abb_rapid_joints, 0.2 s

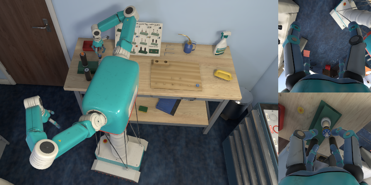R joints 40 112 -56 127 98 -65 -61, 290 -471 214, 0 0 -100, -1 100 0, 48, tips 0 -30 123, 30 0 123, 0 31 123, -31 0 123. L joints 149 91 -128 133 -57 80 -35, 291 308 392, 0 1 -100, 1 -100 -1, 126, tips 0 73 123, 73 0 123, 0 -73 123, -73 0 123. Torso joints 597. Base. Camera -326 734 1552, 12 -55 -83, -97 -26 3
T_ROB_R: MoveAbsJ [40.1,111.7,-56.4,127.2,98.4,-65.5,-61.1], vmax, fine, tool0;
T_ROB_R: g_MoveTo 47.6;
T_ROB_R: Set_thumb [0.0,-30.3,123.4];
T_ROB_R: Set_index [30.3,0.0,122.9];
T_ROB_R: Set_middle [0.0,30.7,123.1];
T_ROB_R: Set_ring [-30.7,0.0,123.1];
T_ROB_L: MoveAbsJ [149.0,90.6,-128.1,133.0,-56.8,80.3,-34.8], vmax, fine, tool0;
T_ROB_L: g_MoveTo 126.1;
T_ROB_L: Set_thumb [0.0,72.7,123.1];
T_ROB_L: Set_index [72.8,0.0,123.1];
T_ROB_L: Set_middle [0.0,-72.8,123.1];
T_ROB_L: Set_ring [-72.8,0.0,123.1];
Set_torso [597.2];
Set_base [0.0,0.0,0.0];

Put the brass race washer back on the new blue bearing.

T_ROB_R: MoveAbsJ [40.9,112.4,-55.7,120.5,102.6,-67.9,-68.7], vmax, fine, tool0;
T_ROB_R: g_MoveTo 47.4;
T_ROB_R: Set_index [30.1,0.0,122.9];
T_ROB_R: Set_middle [0.0,30.8,123.1];
T_ROB_R: Set_ring [-30.4,0.0,123.1];
T_ROB_L: MoveAbsJ [148.9,90.6,-128.0,133.0,-56.8,80.3,-34.8], vmax, fine, tool0;
Set_base [0.1,0.0,0.0];
